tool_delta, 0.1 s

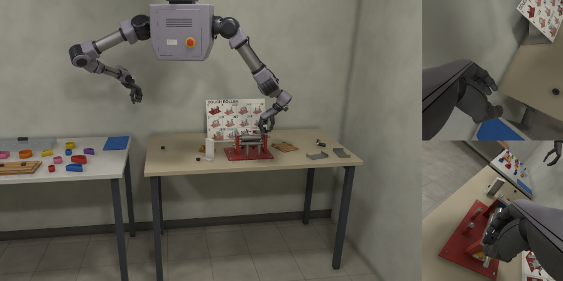R 338 659 2014, 0 100 -1, -100 0 -6, 23, tips 15 27 124, 22 64 126, 5 65 126, -11 40 66, -27 38 60. L -473 511 2149, 0 100 1, -46 1 -89, 31, tips 15 -24 124, 23 -70 125, 5 -70 125, -13 -70 121, -33 -71 109. Base. Camera 822, 0 34 94, 100 0 0

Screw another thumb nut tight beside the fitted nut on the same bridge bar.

R500500500500500506495t500503500i500498499m500498500r500500499l500500500 L500500500500500500501t500500500i500500500m500500500r500500500l500500500 B500500500
